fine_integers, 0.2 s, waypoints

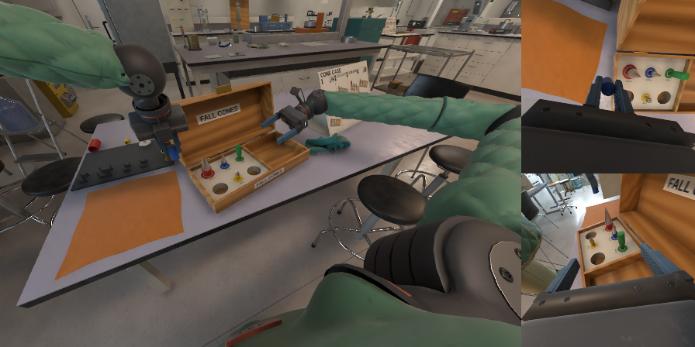R 607 -350 142, 3 93 -36, 100 -3 0, 110. L 601 -20 182, 26 0 -97, 0 -100 0, 22. Base. Head -29 43. Camera 131 -44 464, 64 -35 -68, -48 -88 0
60651,-35043,14181,-15041,-14515,-10315,11000,60109,-1990,18157,-31109,-51,-4138,2179,0,0,0,-5013,7440

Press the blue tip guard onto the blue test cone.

60658,-35045,14191,-15041,-14518,-10325,11000,60167,-7204,18211,-31153,-44,-4119,0,-5,-3,-3,-5013,7440
